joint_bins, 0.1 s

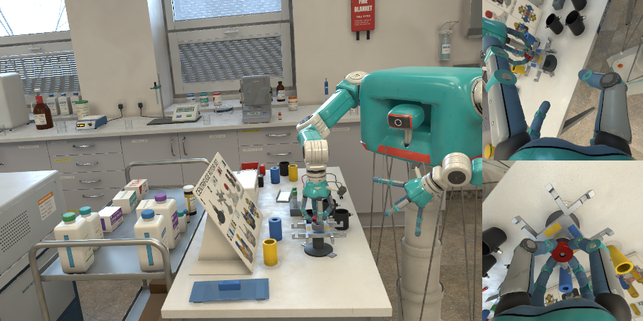R joints 69 5 -55 55 58 -93 85, 508 5 112, 0 -1 -100, 88 -48 1, 26, tips 0 -20 123, 20 0 122, 0 20 122, -20 0 123. L joints 19 64 -35 127 -100 46 -113, 370 179 159, 25 -72 -65, -94 -34 1, 65, tips 0 39 123, 95 0 110, 0 -39 123, -96 0 109. Torso joints 562. Base. Camera 1330 990 679, -48 -83 -28, -85 52 -8

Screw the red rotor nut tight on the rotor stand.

129 128 127 127 129 128 137 23 128 128 128 128 128 128 128 127 127 128 128 127 128 128 128 128 128 128 128 132 128 128 128 128 128 128 128 128 128 128 128 128 128 128 128 128
